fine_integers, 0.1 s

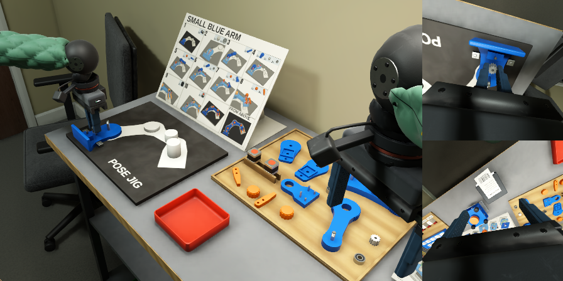R 526 -329 300, 0 0 -100, 32 95 0, 110. L 551 461 55, 0 0 -100, 3 100 0, 17. Base. Camera 160 -435 663, 56 59 -58, 73 -68 1
52563,-32950,29955,-5026,-31007,49,11000,55109,46083,5499,524,31381,69,1717,0,0,0

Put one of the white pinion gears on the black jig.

52541,-32945,29963,-5027,-31014,51,11000,55056,46144,4940,522,31384,70,0,-1,0,4
